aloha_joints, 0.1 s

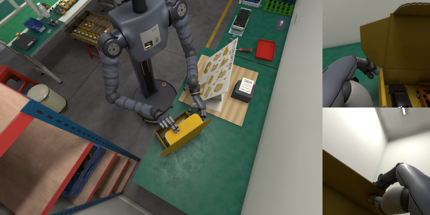R joints 13 28 -36 95 -115 -52 131, 605 -200 1040, 100 -5 6, -6 0 100, 0, tips 15 42 124, 24 55 126, 7 55 125, -10 43 56, -22 42 51. L joints 20 11 -38 101 0 -52 72, 578 -24 898, 29 -61 -73, -95 -24 -18, 63, tips 15 -8 124, 24 -86 125, 6 -87 125, -10 -40 66, -22 -39 59. Torso joints 727. Base. Camera 759 -352 1815, -36 20 -91, 59 80 -6
[0.349, 0.193, -0.671, 1.768, 0.005, -0.903, 1.252, 0.66, 0.015, -0.008, 0.124, 0.024, -0.086, 0.125, 0.006, -0.087, 0.125, -0.010, -0.040, 0.066, -0.022, -0.039, 0.059, 0.231, 0.489, -0.621, 1.659, -2.001, -0.912, 2.293, 0.00, 0.015, 0.042, 0.124, 0.024, 0.055, 0.126, 0.007, 0.055, 0.125, -0.010, 0.043, 0.056, -0.022, 0.042, 0.051, 0.727, 0.000, 0.000, 0.000]

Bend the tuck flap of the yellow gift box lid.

[0.346, 0.192, -0.678, 1.747, -0.007, -0.887, 1.247, 0.72, 0.003, -0.002, 0.123, 0.024, -0.087, 0.125, 0.006, -0.087, 0.125, -0.010, -0.040, 0.066, -0.021, -0.039, 0.058, 0.271, 0.472, -0.675, 1.522, -2.099, -1.038, 2.413, 0.00, 0.018, 0.067, 0.112, 0.021, 0.042, 0.120, 0.005, 0.042, 0.118, -0.010, 0.042, 0.056, -0.022, 0.042, 0.051, 0.726, 0.000, 0.000, 0.000]
